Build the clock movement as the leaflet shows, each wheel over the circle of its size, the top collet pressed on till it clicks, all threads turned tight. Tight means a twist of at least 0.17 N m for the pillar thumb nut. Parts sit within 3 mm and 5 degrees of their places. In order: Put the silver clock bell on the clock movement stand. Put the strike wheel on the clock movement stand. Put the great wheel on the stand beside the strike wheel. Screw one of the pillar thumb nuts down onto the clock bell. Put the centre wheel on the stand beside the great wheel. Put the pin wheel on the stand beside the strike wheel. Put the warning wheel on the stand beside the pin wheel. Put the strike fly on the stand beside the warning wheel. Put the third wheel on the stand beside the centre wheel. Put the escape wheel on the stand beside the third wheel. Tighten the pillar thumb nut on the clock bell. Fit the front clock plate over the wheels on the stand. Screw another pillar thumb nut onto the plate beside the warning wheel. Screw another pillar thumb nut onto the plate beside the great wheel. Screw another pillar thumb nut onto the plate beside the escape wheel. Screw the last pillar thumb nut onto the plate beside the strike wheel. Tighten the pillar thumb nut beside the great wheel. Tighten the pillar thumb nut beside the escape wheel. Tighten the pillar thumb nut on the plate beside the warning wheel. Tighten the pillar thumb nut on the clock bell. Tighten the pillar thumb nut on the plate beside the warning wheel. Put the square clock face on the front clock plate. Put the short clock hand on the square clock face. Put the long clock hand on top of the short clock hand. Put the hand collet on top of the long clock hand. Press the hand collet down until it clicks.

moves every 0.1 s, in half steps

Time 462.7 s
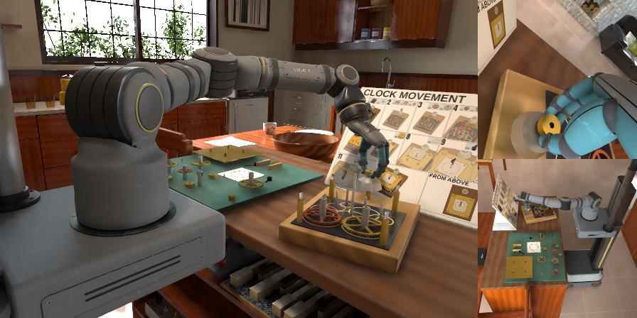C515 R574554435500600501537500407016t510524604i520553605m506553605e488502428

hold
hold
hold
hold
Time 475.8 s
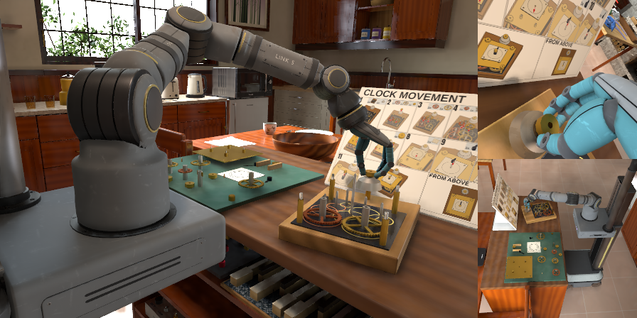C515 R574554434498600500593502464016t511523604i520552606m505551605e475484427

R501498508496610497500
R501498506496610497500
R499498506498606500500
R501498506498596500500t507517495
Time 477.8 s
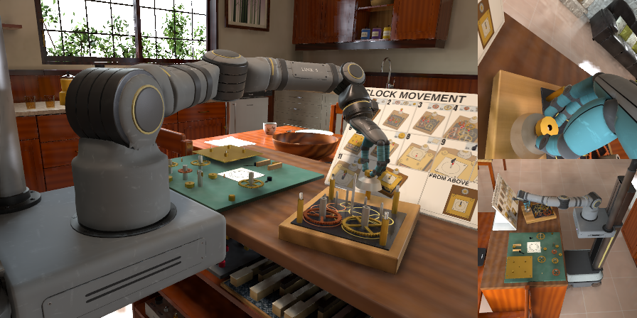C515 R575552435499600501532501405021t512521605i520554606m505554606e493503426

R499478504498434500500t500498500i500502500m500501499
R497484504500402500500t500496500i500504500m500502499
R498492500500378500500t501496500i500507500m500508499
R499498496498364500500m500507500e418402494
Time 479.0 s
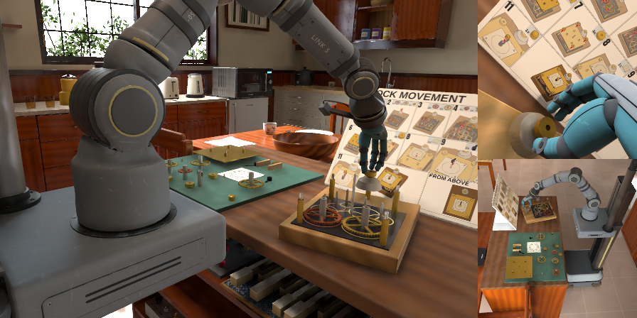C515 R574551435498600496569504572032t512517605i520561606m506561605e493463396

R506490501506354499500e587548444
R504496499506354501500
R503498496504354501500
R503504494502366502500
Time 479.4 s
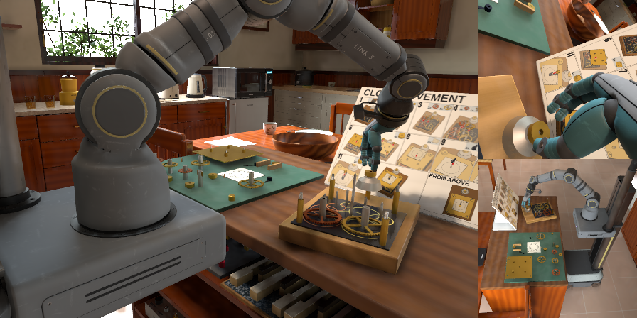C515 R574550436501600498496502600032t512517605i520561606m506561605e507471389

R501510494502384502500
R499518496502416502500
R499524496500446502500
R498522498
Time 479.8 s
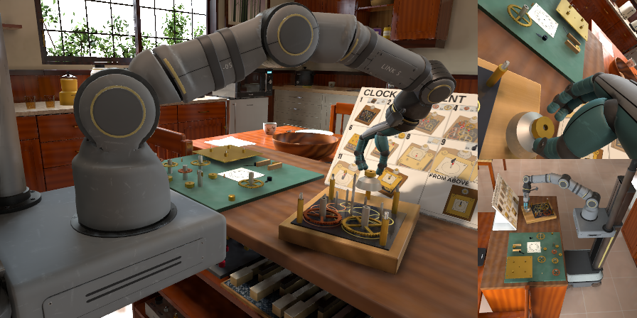C515 R574552435501600499452502588032t512517605i520561606m506561605e516487390

R500514498500488500500
hold
hold
hold
R500498500500502500500t500502500i500497500m500498500
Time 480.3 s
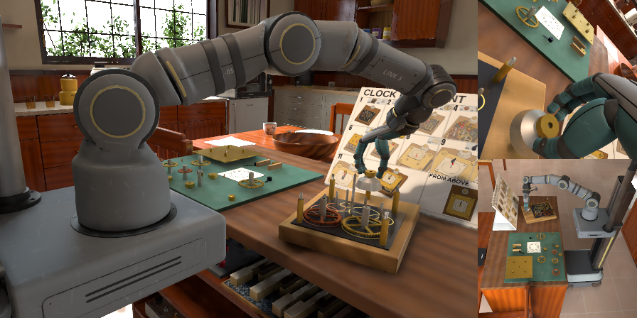C515 R574554435501600499449501586031t512517605i520561606m506561605e517490390

Rt500506500i500494500m500495500
R500498500500504500500
R500500500500506500500t500505500i500494500m500495500
R500500500500524500500i500494500m500495500
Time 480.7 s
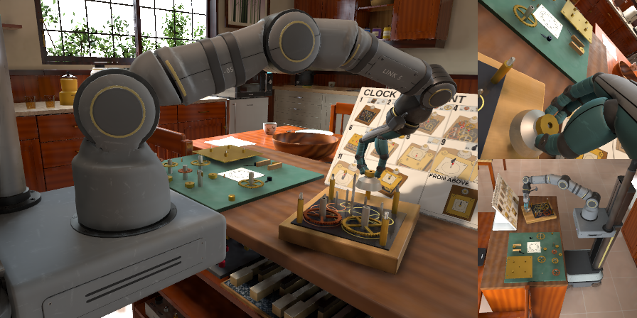C515 R575554435501600499452502587021t513522605i520555606m506556605e517490390

R500500500500546500500t500499500i500494500m500495500
R500500500500572500500i500499500m500495500
R500500500500590500500i500500499m500495500
R500500498500602500500m500494500
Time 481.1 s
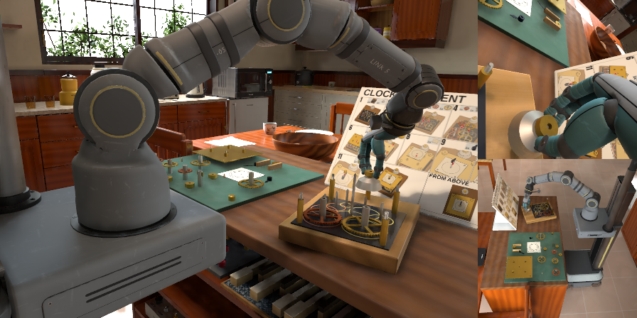C515 R575554436501600499487501599020t512520605i520553606m506551606e513479388

R498498498500606500500t502509498i499494498m499498498
R498498498500608500500t502516496i499491498m499496497e435430515
R498498498500608500500t503520494i498489497m499493495
R498498500500608500500
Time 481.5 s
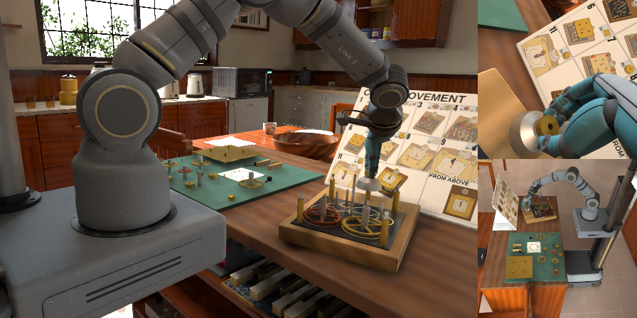C515 R575554435500600498544502590016t510522604i520551605m505551605e503468389

R498498500498610500500
R498500500498610500500t505517495
R498500500500610500500
R498502502500608500500
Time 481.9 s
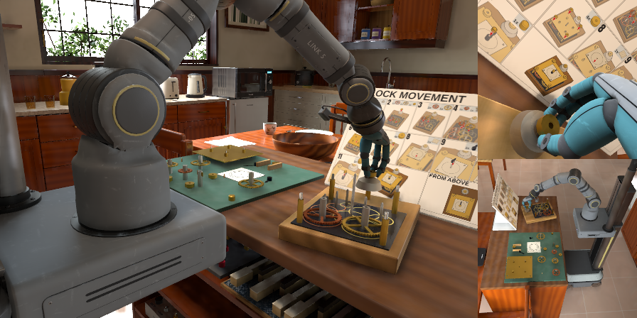C515 R575554435498600499587503549016t511523604i520552606m505551605e493464399

R498500502500608500500
R497498504498608498500
R497496506496608497500e414618637
R499494506496608497500
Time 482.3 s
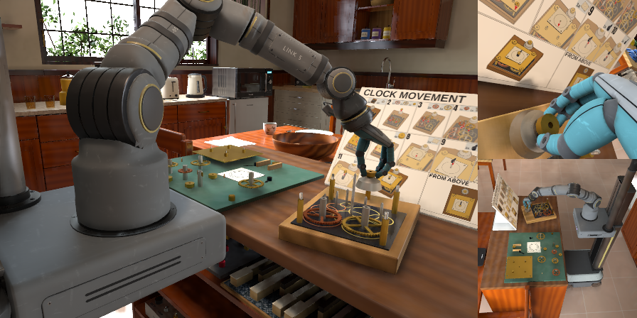C515 R575554434497600501600503492016t512523604i520552606m505551604e480474419

R499494508496608497500
R499496508496608497500
R499496506496610497500
R499498506498610498500
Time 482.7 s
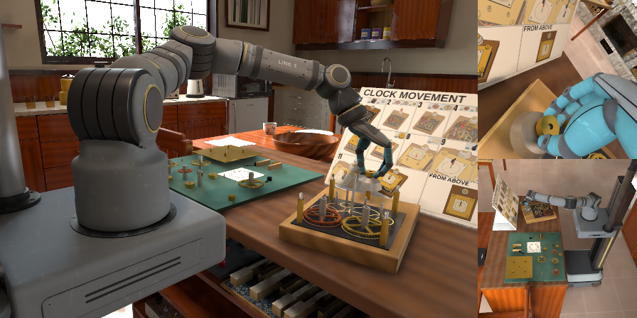C515 R575554434498600501578503438016t510523604i520552606m505551605e477492430

R499498506498608500500
R499498506498598500500
R499498506498582502500
R499498506498554502500t507516496i499488497
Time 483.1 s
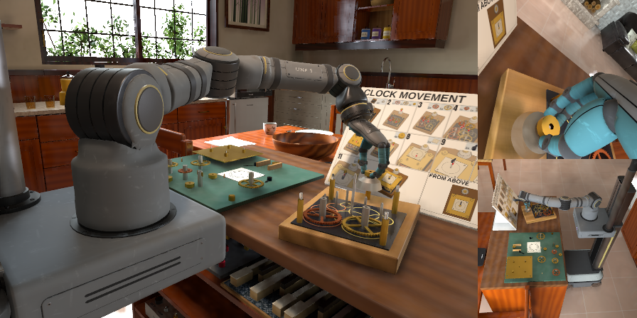C515 R574554435499600502537502407017t509523604i520552606m505552605e489502428

R499498506498530502500
hold
hold
hold
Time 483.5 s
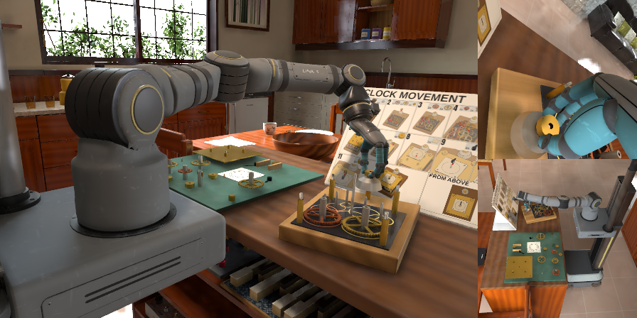C515 R574554435499600501528502404016t510523604i521552606m505552605e494504425

R501498506500498500500t508516495i497488495
hold
hold
hold
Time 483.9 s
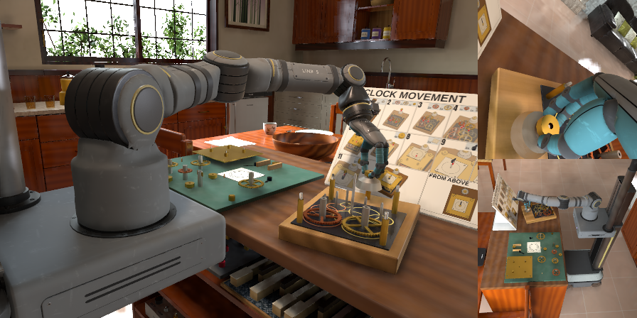C515 R574554435499600501528502404016t510523604i521552606m505552605e493504425

R502500500500500500500
hold
hold
hold
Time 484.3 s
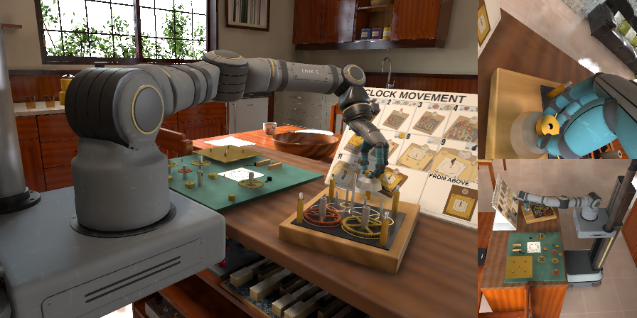C515 R574554434500600502528502404016t511522604i520551606m505551605e493503426

R501498504500498502500t507515496i498489496m500493497
R501496506500496502500t503507499i499495499m500497499
R501488508500492502500t499500500i500501500m500501500
R501480508498484502500t500499500i500501500
R501476506498460500500t500498500i500501500m500501500
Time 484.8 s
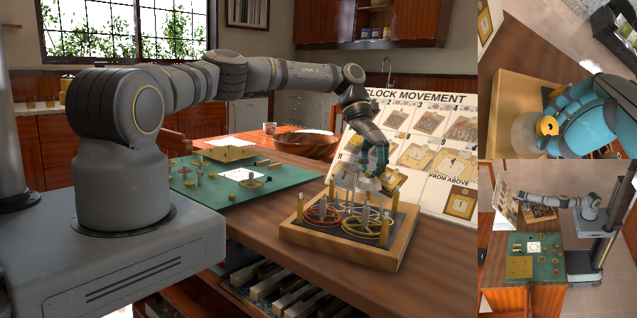C515 R575553435499600502531502405020t510522605i521554606m505554606e493503426

R499478504498434500500t501497499i500501499m500501499
R498484502500402500500t500496500i500503500m500502499
R498492500500380500500t501495500i500508499m500507499
R498498498498366500500t501498500i499507500m500506500e422404493
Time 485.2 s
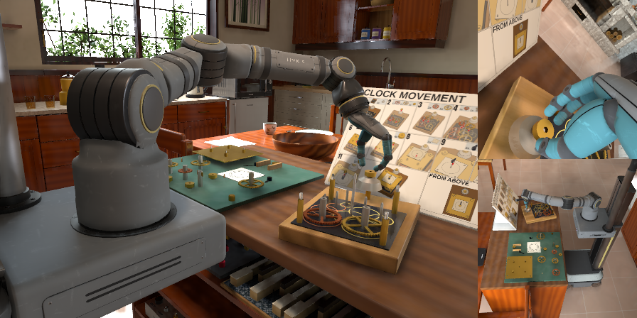C515 R575550436499600502562502421024t511519604i521555606m505555605e481494430

R499502496498360500500t502499500
R499504496500360500500
R501504496502358500500
R500502498504358501500
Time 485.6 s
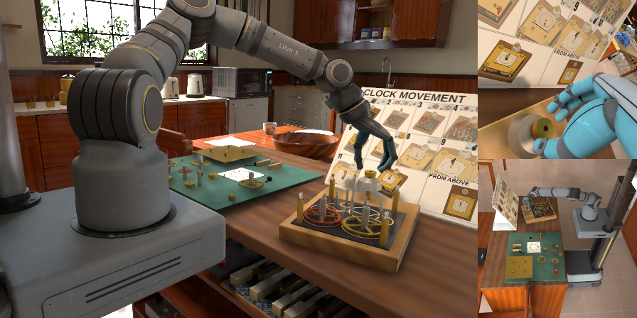C515 R574551435495600500600505494032t512517604i520561606m505561605e478475420

R502494500504356499500
R504486503505356495500e601450347
R506480503505356495500t500501500e592490380
R508484503505356495500
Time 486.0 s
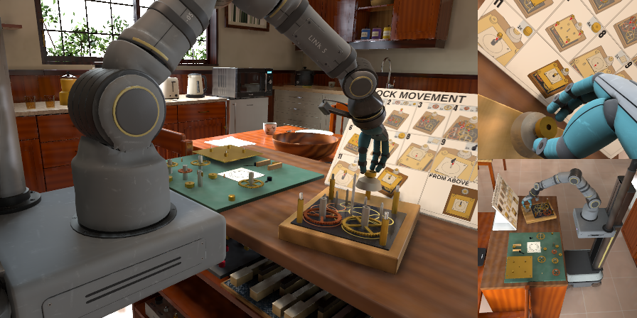C515 R574551435496600497575505566031t512517604i520561606m505561605e494463396

R506492501504358499500
R504500499504372501500
R503510496504390501500
R501518496504422503500
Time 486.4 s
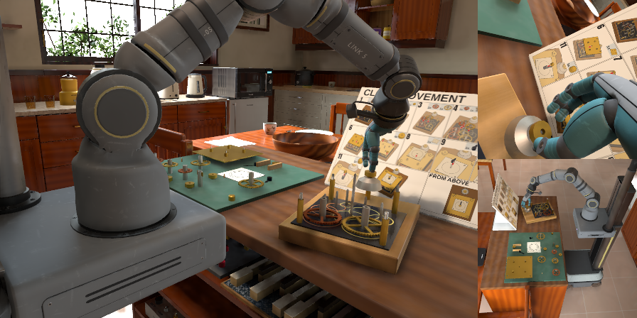C515 R574550436499600497520504598031t513518604i520561606m505561605e506471389

R501524496502452502500
R501520496
R500512498500490500500
hold
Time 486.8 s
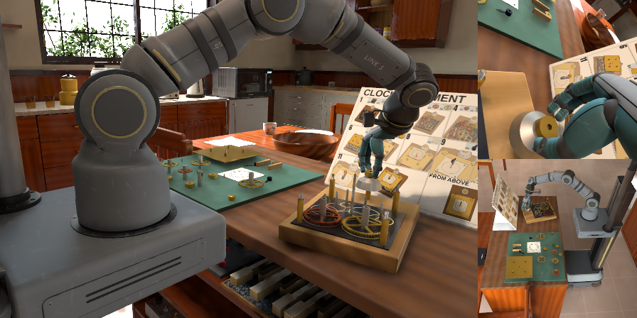C515 R574553435499600497492503600031t513518604i520561606m505561605e511477389

hold
R500500500
hold
Rt500504500i500494500m500496500
R500500500500502500500
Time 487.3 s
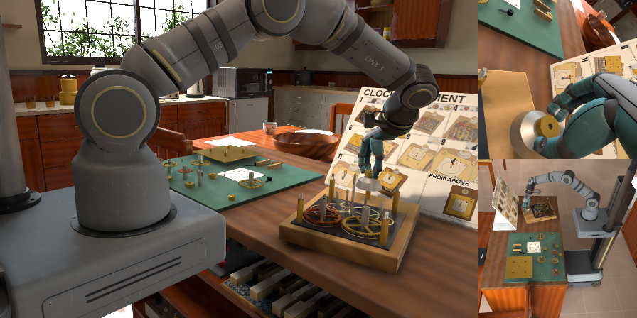C515 R574554435500600497491503600027t513519604i520559606m505559605e511477389

Rt500504500i500494500m500495500
Rt500499500i500494500m500495500
R500500500500514500500i500494500m500496500
R500500500500532500500i500494500m500495500
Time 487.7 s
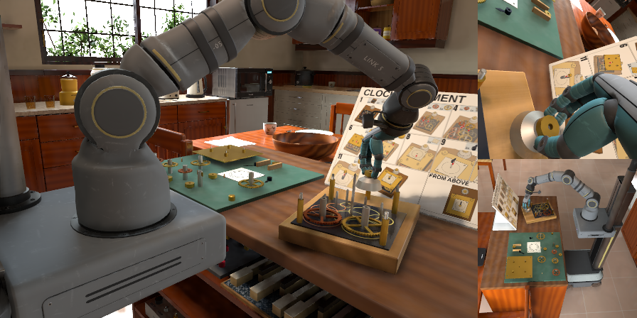C515 R574554435499600498495502600022t513519604i520553606m505554605e511477389

R502498500500558500500i500499499m500495500
R502498498500580500500m500495500
R502498498500594500500t501506499i499495498m500498499
R503500496500602500500t501512498i499492498m500497498
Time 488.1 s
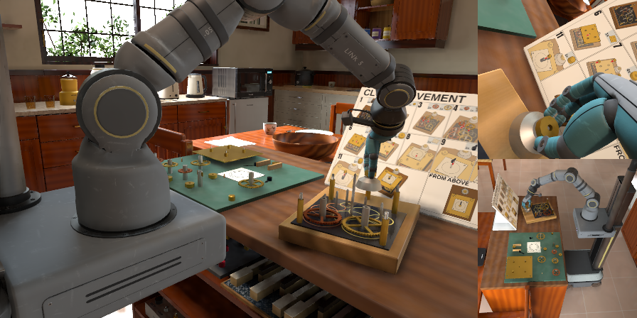C515 R575554436498600498536503593019t512520604i520551605m505551605e505470389

R500500498500604500500t501511498
R500500498500604500500t502511498m500496498
R500500498500604500500t503512497i498492498m500495498e431486575
R500500498498604500500t504513496i498491497m500494497
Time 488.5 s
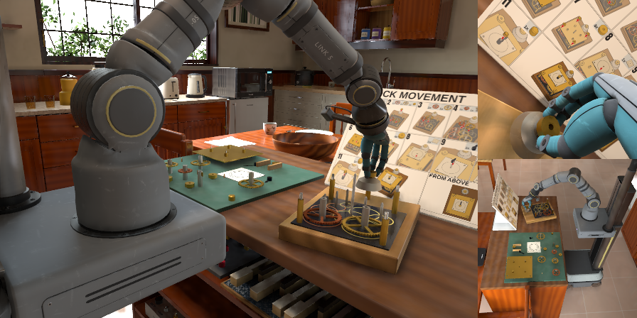C515 R575554435497600500581503559017t511521604i520551606m506551605e496464395

R500500500498604500500t504515496i498490497
R500500500498604500500
R500498500498606498500
R500496502498606498500
